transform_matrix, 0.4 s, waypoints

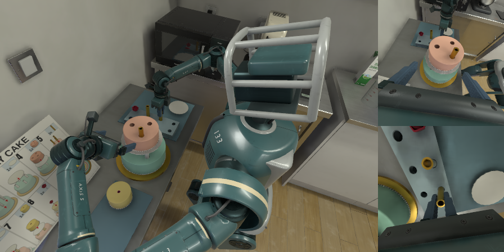R 439 -254 902, 1 -1 -100, -7 -100 0, 16. L 443 100 1080, -4 -77 -64, -100 6 -1, 110. Base. Camera 125 456 1642, 15 -67 -73, -94 -32 10
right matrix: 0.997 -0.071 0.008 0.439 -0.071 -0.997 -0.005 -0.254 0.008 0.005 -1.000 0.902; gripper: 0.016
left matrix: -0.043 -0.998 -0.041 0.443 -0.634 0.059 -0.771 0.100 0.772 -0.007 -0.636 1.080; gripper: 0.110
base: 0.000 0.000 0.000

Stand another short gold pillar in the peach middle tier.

right matrix: 0.997 -0.072 0.007 0.441 -0.072 -0.997 -0.005 -0.234 0.008 0.004 -1.000 1.015; gripper: 0.000
